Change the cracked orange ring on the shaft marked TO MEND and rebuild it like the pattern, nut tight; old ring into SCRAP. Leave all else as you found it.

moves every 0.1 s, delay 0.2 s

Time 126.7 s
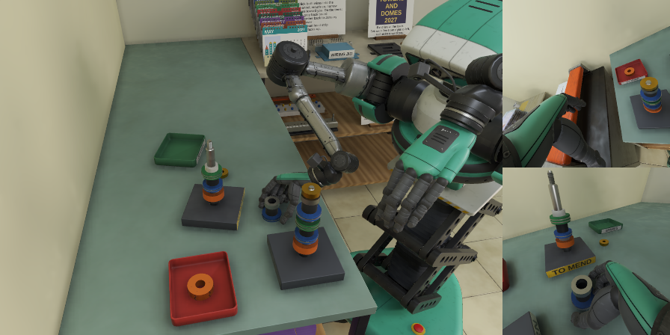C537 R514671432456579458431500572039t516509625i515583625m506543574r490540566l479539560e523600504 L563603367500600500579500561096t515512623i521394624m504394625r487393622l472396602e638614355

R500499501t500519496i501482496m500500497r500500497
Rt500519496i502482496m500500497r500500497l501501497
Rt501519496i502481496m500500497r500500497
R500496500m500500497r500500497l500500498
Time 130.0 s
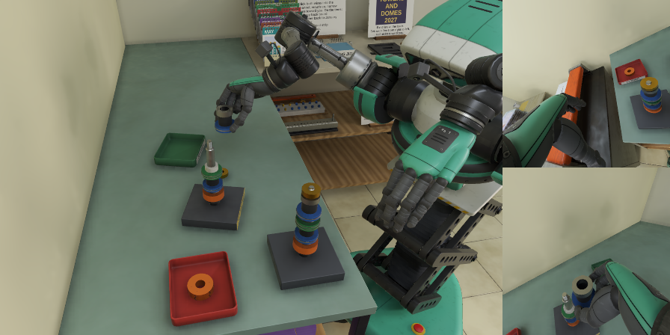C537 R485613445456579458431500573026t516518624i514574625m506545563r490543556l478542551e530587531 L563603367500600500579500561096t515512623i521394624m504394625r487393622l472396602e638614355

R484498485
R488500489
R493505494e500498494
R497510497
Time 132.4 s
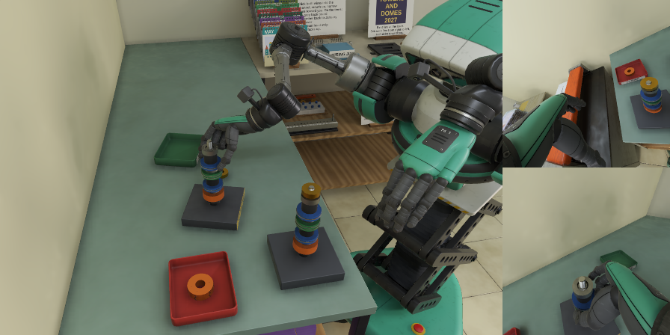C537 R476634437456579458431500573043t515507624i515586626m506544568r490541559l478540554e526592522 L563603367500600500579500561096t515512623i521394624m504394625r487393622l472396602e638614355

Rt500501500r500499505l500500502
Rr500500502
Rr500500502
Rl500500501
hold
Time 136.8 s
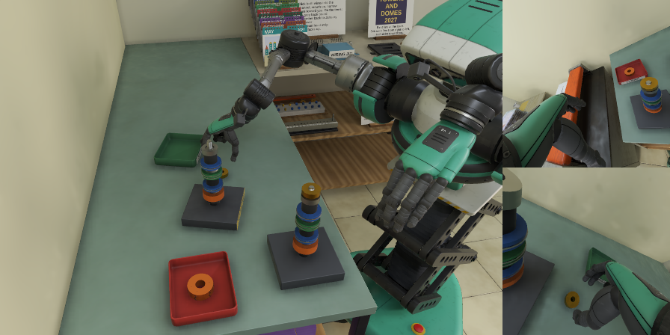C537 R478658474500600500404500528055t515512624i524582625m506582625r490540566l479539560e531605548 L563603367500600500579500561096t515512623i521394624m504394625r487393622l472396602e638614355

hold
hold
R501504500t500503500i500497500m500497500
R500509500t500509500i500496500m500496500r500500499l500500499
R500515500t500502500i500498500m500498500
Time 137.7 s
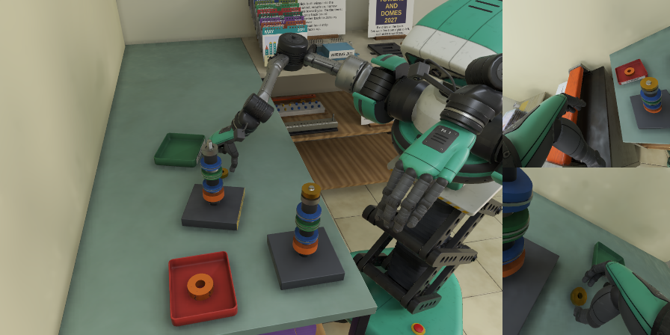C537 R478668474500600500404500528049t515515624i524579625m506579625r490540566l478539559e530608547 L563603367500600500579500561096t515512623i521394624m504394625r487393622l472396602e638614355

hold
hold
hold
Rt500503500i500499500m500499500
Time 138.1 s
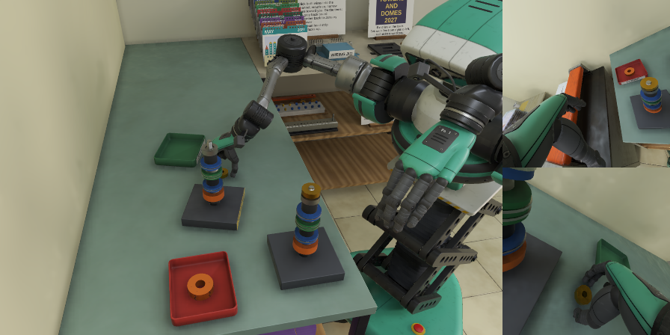C537 R478670474500600500404500528050t515514624i524579625m506579625r490540566l478539560e529608547 L563603367500600500579500561096t515512623i521394624m504394625r487393622l472396602e638614355

R501499500t501514499i500494500m500494499r500500498l501500498
Rt500505500i500498500m500498500r500500499l501500499
Rt500498500
R500499501t500499500i500498500m500499500r500500501l500500501
Rt500503500i500495500m500496500
R500499500t500504500
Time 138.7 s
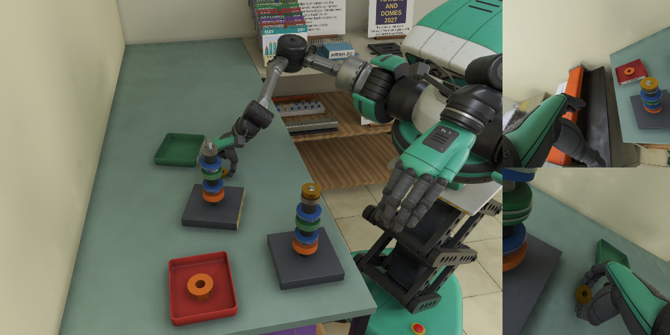C537 R478670473500600500404500528042t515519624i524577625m506577625r490540565l479539559e530608547 L563603367500600500579500561096t515512623i521394624m504394625r487393622l472396602e638614355

Rt500504500i500495500m500496500
Rm500496500
Rt500508498i500496499m500497499r500500499
Rt502523493i499489497m500491497r500500497l500500498
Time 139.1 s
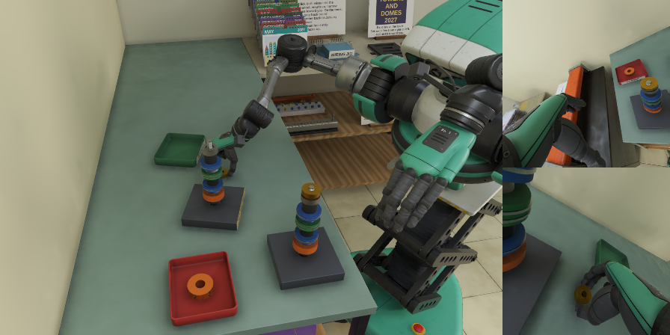C537 R478670474500600500404500528033t515523624i524571625m506571625r490540566l479539560e530608547 L563603367500600500579500561096t515512623i521394624m504394625r487393622l472396602e638614355

Rt503531489i498485496m500487495l501500497
Ri498485496m500486495r500500497
Rt503529489i498484495r500500497l501501497
Rt503531488i498482495m499483494r500500497
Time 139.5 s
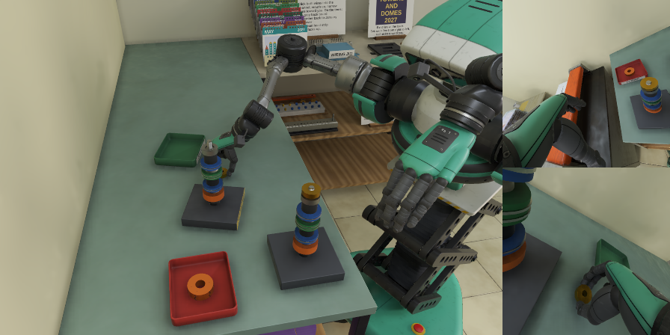C537 R478670474500600500404500528028t515527623i524570625m506570624r490540563l479539557e530608547 L563603367500600500579500561096t515512623i521394624m504394625r487393622l472396602e638614355

Rr500500497l500500498
Rr500500497l500500498
hold
Rm500484494r499501498l500501498
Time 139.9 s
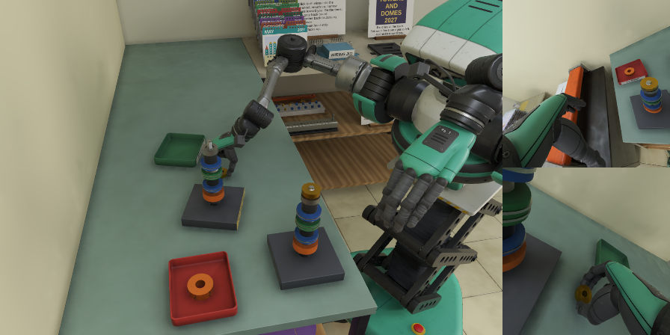C537 R478670474500600500404500528028t515526624i525569625m506570624r491540560l479540554e530608547 L563603367500600500579500561096t515512623i521394624m504394625r487393622l472396602e638614355

hold
R500495500
R500489500t504532487r500501499l500501498
R501480500
R501472500500499500500
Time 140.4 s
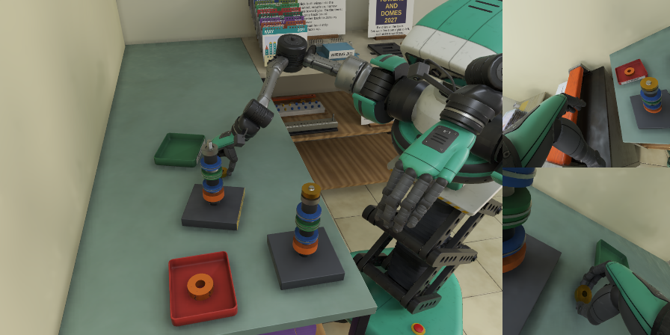C537 R478669474500600500404500528028t515526624i525569625m506570624r490541558l479541552e530608547 L563603367500600500579500561096t515512623i521394624m504394625r487393622l472396602e638614355

R499464497500495500500t504536485i497481494m499482493r500501499
R497461494500491500500t505540482i496479493m499480492
R496464490500487500500t505543478i496477491m499478490r500501499
R495470487500483500500t505542479i496477492m500479491r500501499
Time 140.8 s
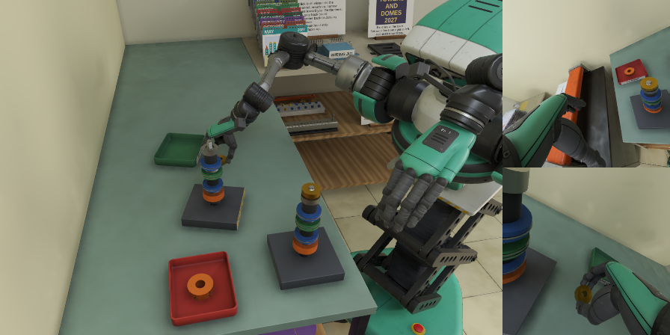C537 R477654472500600500402500522027t516527624i524569625m506570624r490542556l478541551e531605548 L563603367500600500579500561096t515512623i521394624m504394625r487393622l472396602e638614355

R494473486500481501500t505540481i497478493m500480492
R493473485500481501500t504539482i498479493e501491497
R494473485500481500500t504537483i498479493m500481492
R494474486500481500500t503534486i498481494m500483493
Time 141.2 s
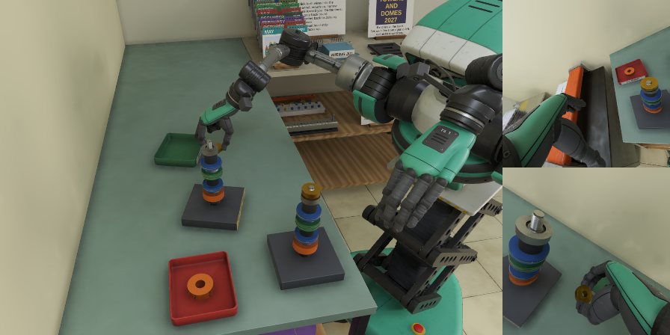C537 R475643467500600500400500498027t516527624i523569625m505570625r490543556l478542551e531604548 L563603367500600500579500561096t515512623i521394624m504394625r487393622l472396602e638614355

R494474486500481501500t503532488i497483495m500484494
R494474486500481501500t502530488
R494474486499481500500t502529489i497484495m500485494
R494474486499481500500t502528490i498485496m500486495
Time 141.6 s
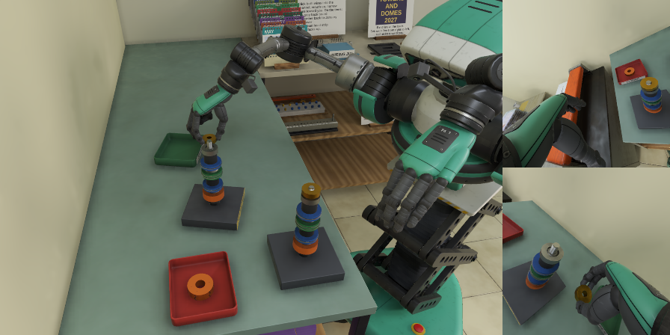C537 R472630460500600500406500467027t516527624i524569625m505570625r490543556l478542551e530599544 L563603367500600500579500561096t515512623i521394624m504394625r487393622l472396602e638614355

R494473486500481501500t503530488i498483495m500485494
R495474485500482501500t503532488m500484494
R498476481500484500500
R502479479500486500500t503534486i497481494m500483493
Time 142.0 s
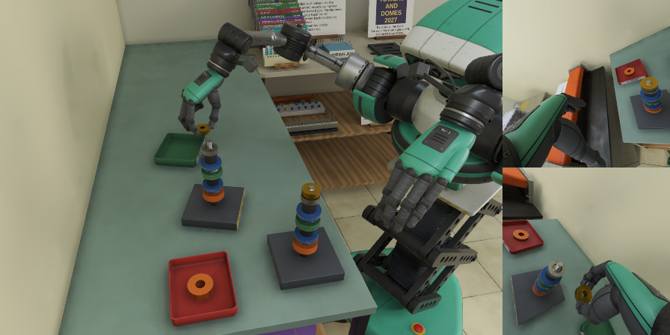C537 R469619453500600500419500442027t516527624i524569625m506570625r490543556l478542551e529596539 L563603367500600500579500561096t515512623i521394624m504394625r487393622l472396602e638614355

R505486481500492501500e499490486
R506493487500497501500e501491492
R504496494e501496497
hold
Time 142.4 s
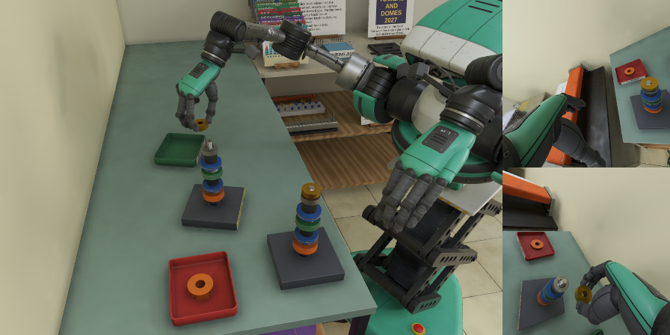C537 R470613446500600500427500431027t516527624i524569625m506570625r490543556l478542551e528593533 L563603367500600500579500561096t515512623i521394624m504394625r487393622l472396602e638614355

hold
hold
R503500497
R505500492
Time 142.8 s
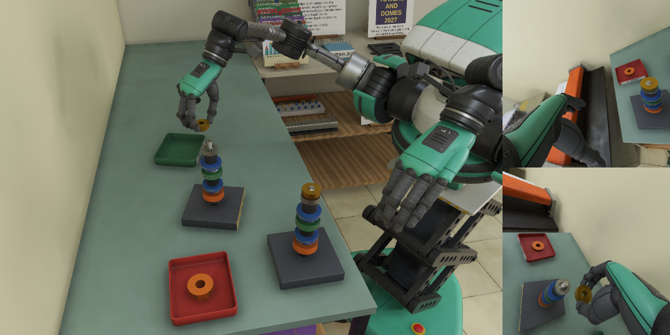C537 R471613445499600500428500431027t516527624i524569625m506570625r490543556l478542551e528592532 L563603367500600500579500561096t515512623i521394624m504394625r487393622l472396602e638614355

R508500485
R510501481
R510501484
R507501490
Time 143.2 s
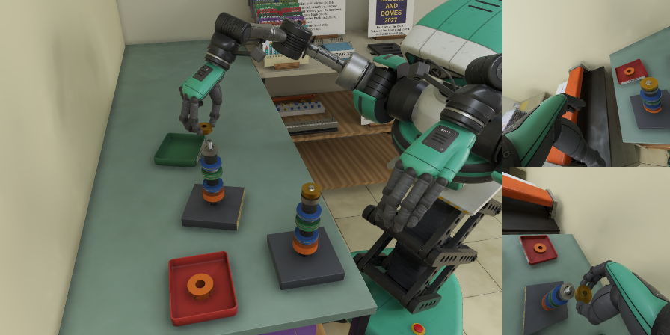C537 R474614439499600500428500431027t516527624i524569625m506570625r490543556l478542551e528591529 L563603367500600500579500561096t515512623i521394624m504394625r487393622l472396602e638614355

R504503495
R501506498
R500508500
R500508501
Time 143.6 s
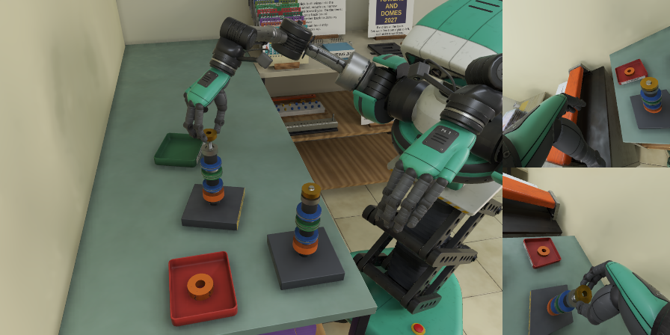C537 R476615436499600500428500431027t516527624i524569625m506570625r490543556l478542551e528591528 L563603367500600500579500561096t515512623i521394624m504394625r487393622l472396602e638614355

R500507501
R501506500499503500500
R501504500500518499500
R500501500500535499500e504485487
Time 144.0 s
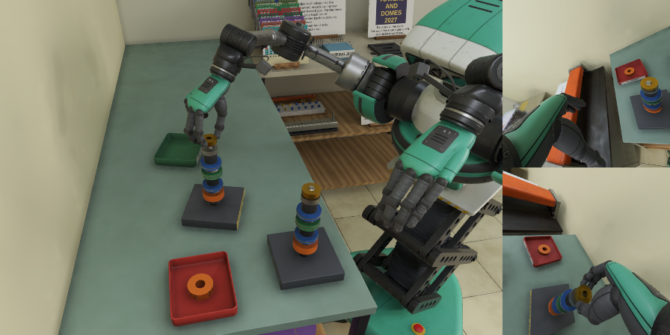C537 R476618436499600500427500431027t516527624i524569625m506570625r490543556l478542551e527592528 L563603367500600500579500561096t515512623i521394624m504394625r487393622l472396602e638614355

R501500500500543500500
R501500500500544500500
R500501500500544499500
R500501500500544499500e506485460
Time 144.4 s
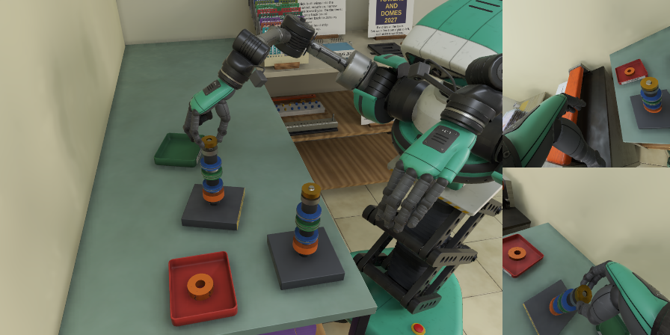C537 R476619436500600500403500475027t515527624i524569625m506570625r490543556l478542551e529587524 L563603367500600500579500561096t515512623i521394624m504394625r487393622l472396602e638614355

R501501501501545499500
R501501501501545499500
R501501501500544499500
R501501501500541499500t502527491i497486496m500487496
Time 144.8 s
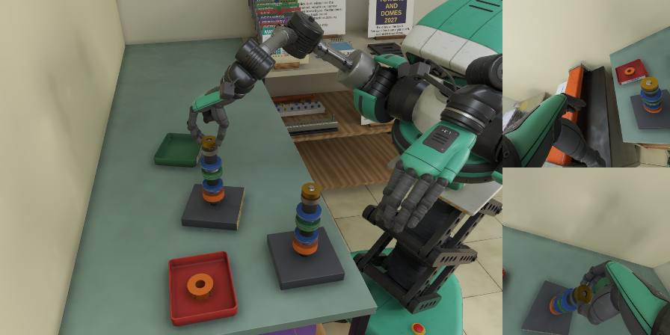C537 R476619436500600500412500548027t516527624i524569625m506570624r490543556l478542551e532581502 L563603366500600500579500561096t515512623i521394624m504394625r487393622l472396602e638614355

R501501501501526499500t500509498i499495499m500496499
Rt500499500i500501500m500501500
Ri500501500m500501500
Rt500499500i500502500m500502500
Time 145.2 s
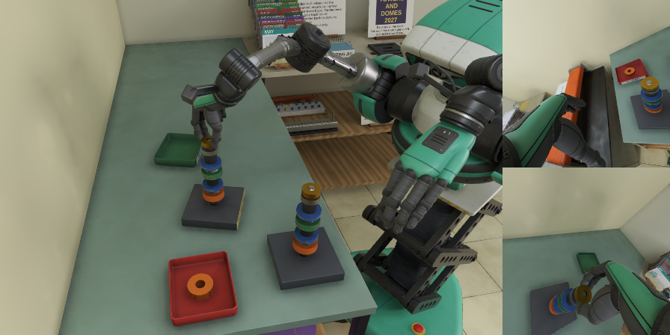C537 R476619436500600501438499578029t516526624i524569625m506570625r490543556l478542551e534584490 L563603366500600500579500561096t515512623i521394624m504394625r487393622l472396602e638614355

R501501501t499499500i500502500m500502500
Rt499497500i500503500m500504500
Rt499493500i499505500m500504500r500500503l500499504
Rt499494500m500502500r500499504l500499503
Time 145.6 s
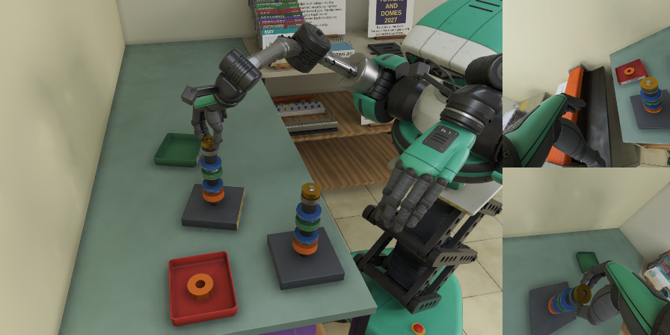C537 R476619436500600501438500578035t516523624i525573625m506573625r490543556l478542551e534584490 L563603367500600500579500561096t515512623i521394624m504394625r487393622l472396602e638614355

Rt499497500i499501500r500498507l501498506
R500499500499497500500r500499504l500499503
R500499500499482500500t500501500r499501504l500500503
R500499500500465501500r500500502l500500502
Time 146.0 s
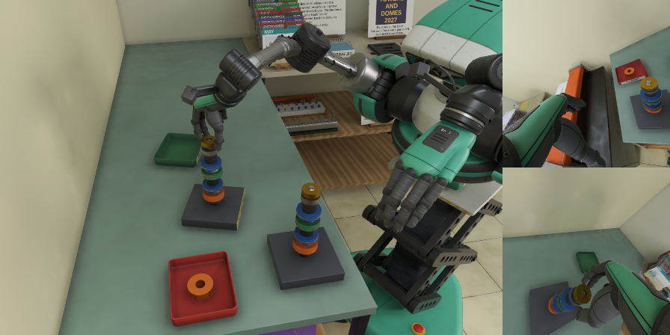C537 R476619436501600500436500577043t515517624i524576625m506575625r490541562l479539556e534584490 L563603367500600500579500561096t515512623i521394624m504394625r487393622l472396602e638614355

R500499501500457501500r500500502
R501499501500456500500l501500502
R501499501500456500500r500499501e496504544
R500500500499456501500r500499501l500500501
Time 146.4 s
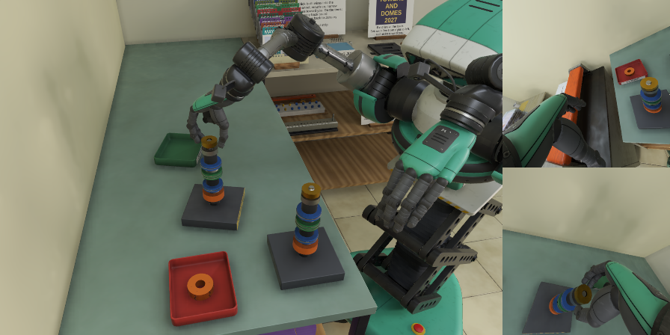C537 R476619436500600500407500537042t515518624i524576625m506575625r490541564l478539558e531582504 L563603367500600500579500561096t515512623i521394624m504394625r487393622l472396602e638614355

R500500500499456501500r500499501
R500499501500456500500
R500499501500457500500r500500501
R499500501499460500500
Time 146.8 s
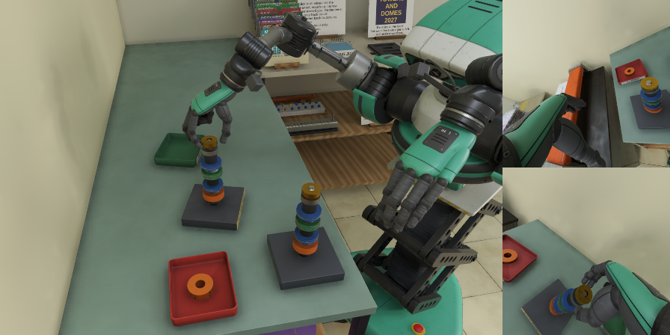C537 R476619436500600501407500464042t515518624i524576625m506575625r490540566l478539559e529588524 L563603367500600500579500561096t515512623i521394624m504394625r487393622l472396602e638614355

R499500501499475500500
R499500500499491500500
hold
hold
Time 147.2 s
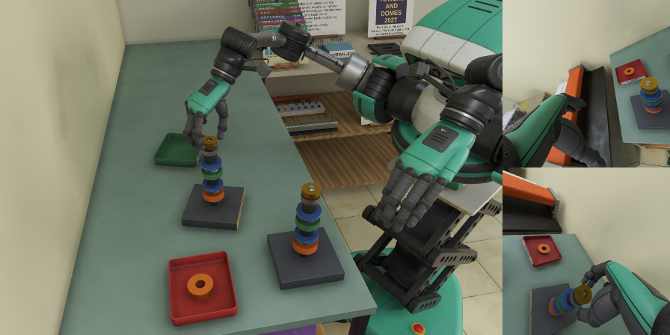C537 R476619436499600500427499431042t515518624i524576625m506575625r490540566l478539559e527593529 L563603367500600500579500561096t515512623i521394624m504394625r487393622l472396602e638614355

hold
hold
R500501501
R501501501501500500500
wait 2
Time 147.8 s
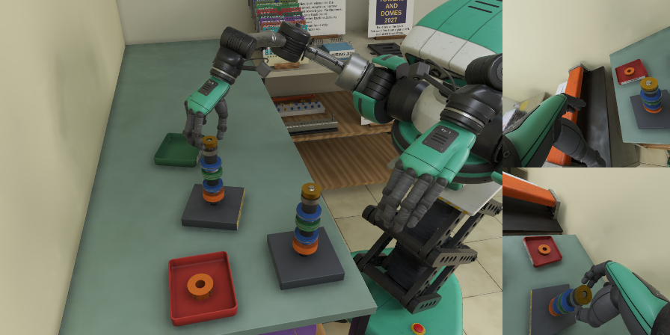C537 R476620436500600499427499431042t515518624i524576625m506575625r490540566l478539559e527593529 L563603367500600500579500561096t515512623i521394624m504394625r487393622l472396602e638614355

hold
R506499507e503499509
R508500513499500499500e504500515
R490500516m500499500
